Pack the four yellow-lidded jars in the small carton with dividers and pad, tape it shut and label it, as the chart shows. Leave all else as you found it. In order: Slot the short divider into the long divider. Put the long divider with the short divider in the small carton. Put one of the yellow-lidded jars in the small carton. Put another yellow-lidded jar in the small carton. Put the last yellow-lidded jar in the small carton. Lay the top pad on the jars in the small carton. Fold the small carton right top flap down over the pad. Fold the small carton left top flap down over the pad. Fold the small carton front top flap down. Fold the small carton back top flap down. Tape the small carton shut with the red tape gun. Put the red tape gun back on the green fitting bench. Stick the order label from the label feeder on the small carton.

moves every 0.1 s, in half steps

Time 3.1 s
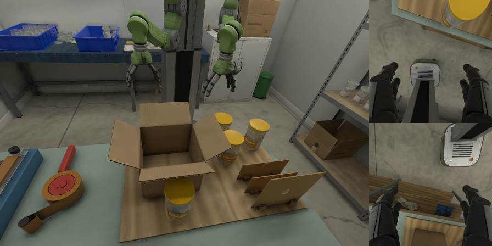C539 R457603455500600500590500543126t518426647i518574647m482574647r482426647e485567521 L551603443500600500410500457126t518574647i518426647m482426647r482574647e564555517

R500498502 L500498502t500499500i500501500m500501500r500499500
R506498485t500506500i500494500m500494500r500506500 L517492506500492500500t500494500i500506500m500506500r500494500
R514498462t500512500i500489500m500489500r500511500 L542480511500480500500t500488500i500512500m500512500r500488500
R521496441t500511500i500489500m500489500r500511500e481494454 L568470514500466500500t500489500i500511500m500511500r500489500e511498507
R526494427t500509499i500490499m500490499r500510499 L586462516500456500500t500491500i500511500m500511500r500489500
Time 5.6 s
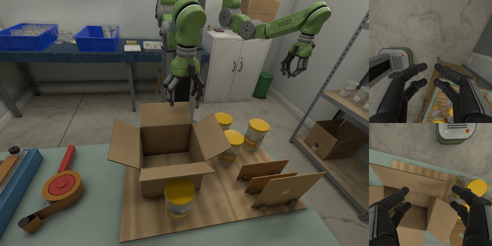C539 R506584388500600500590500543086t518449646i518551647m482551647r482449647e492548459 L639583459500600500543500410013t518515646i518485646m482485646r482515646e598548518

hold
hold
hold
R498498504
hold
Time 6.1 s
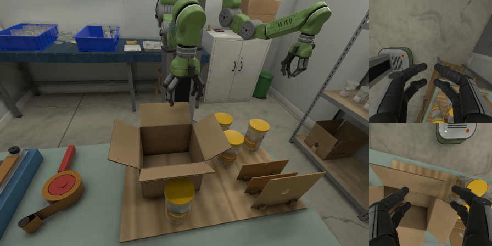C539 R506584388500600500590500543086t518449646i518551647m482551647r482449647e492548459 L640583459500600500543500410013t518515646i518485646m482485646r482515646e598548518

hold
hold
hold
B502498499
B508494495
B516488490
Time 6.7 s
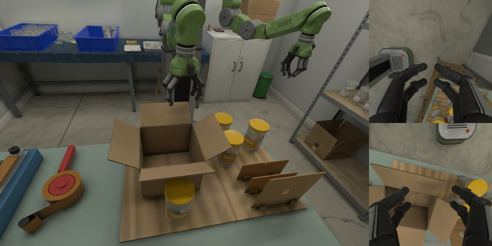C539 R505584387500600500591500543086t518449646i518551647m482551647r482449647e491548458 L639583457500600499542499409013t518515646i518485646m482485646r482515646e597548516

B525482486
B532477482
B538472478
R495502495500500500500 B542468475
B546465473
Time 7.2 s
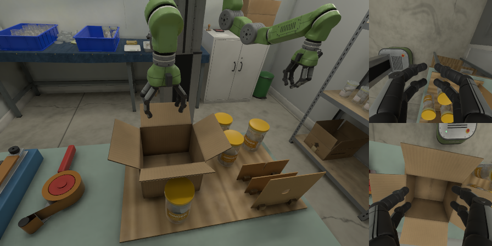C539 R488584366500600500593500536086t518449646i518551647m482551647r482449647e480548438 L627583426500600500536500407013t518515646i518485646m482485646r482515646e590548488

B548463472
R499498506 B549462471
B549463471
B547464471
B544466473
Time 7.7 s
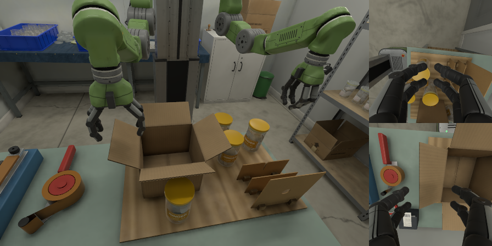C539 R460584338500600500597500525086t518449646i518551647m482551647r482449647e460548411 L604583382500600500525500403013t518515646i518485646m482485646r482515646e574548449

B540469476
B536474479
B529479483
B522484487
B514490492
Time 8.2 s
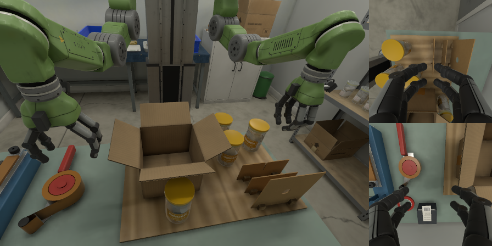C539 R439585320500600500598500518086t518449646i518551647m482551647r482449647e444548394 L586583354500600500518500402013t518515646i518485646m482485646r482515646e562548423

hold
hold
hold
hold
hold
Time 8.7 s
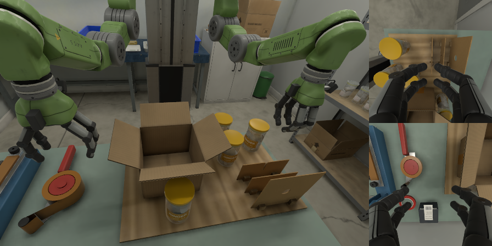C539 R438584321500600500598500518086t518449646i518551647m482551647r482449647e444548393 L586583354500600499517499402013t518515646i518485646m482485646r482515646e561548421

hold
hold
hold
hold
hold
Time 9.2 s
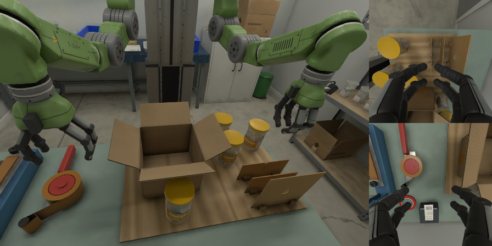C539 R438584319500600500598500518086t518449646i518551647m482551647r482449647e443548392 L585583352500600500517500402013t518515646i518485646m482485646r482515646e561548421

L506512483
L509530457e509500459
L511548438e513496452
L511564434500498500500
L509574453
